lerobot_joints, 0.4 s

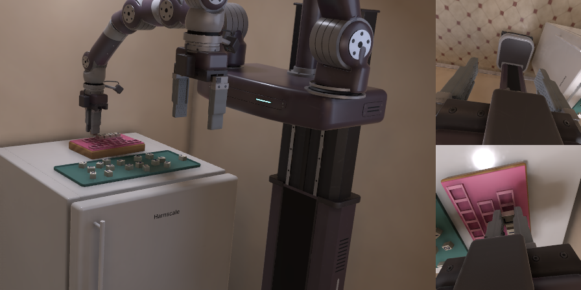R joints 83 83 2 49 0 45 -87, 121 -723 70, 0 -1 -100, 7 -100 1, 20. L joints -9 19 7 119 0 35 9, 391 134 321, 0 0 -100, 0 -100 0, 94. Torso joints 893. Base. Camera 1075 960 554, -65 -72 -26, -76 65 8
{"right_j1.pos": 83.4, "right_j2.pos": 83.3, "right_j3.pos": 2.5, "right_j4.pos": 49.3, "right_j5.pos": -0.3, "right_j6.pos": 44.5, "right_j7.pos": -87.0, "right_grip.pos": 21, "left_j1.pos": -9.0, "left_j2.pos": 18.6, "left_j3.pos": 7.0, "left_j4.pos": 119.2, "left_j5.pos": 0.1, "left_j6.pos": 35.3, "left_j7.pos": 8.9, "left_grip.pos": 100, "t1.pos": 893.4, "forward.pos": 0.0, "left.pos": 0.0, "turn_left.pos": 0.0}

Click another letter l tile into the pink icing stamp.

{"right_j1.pos": 83.5, "right_j2.pos": 84.4, "right_j3.pos": 2.4, "right_j4.pos": 48.4, "right_j5.pos": -0.2, "right_j6.pos": 44.5, "right_j7.pos": -87.0, "right_grip.pos": 0, "left_j1.pos": -9.0, "left_j2.pos": 18.6, "left_j3.pos": 7.0, "left_j4.pos": 119.2, "left_j5.pos": 0.1, "left_j6.pos": 35.3, "left_j7.pos": 9.0, "left_grip.pos": 100, "t1.pos": 893.4, "forward.pos": 0.0, "left.pos": 0.0, "turn_left.pos": 0.0}
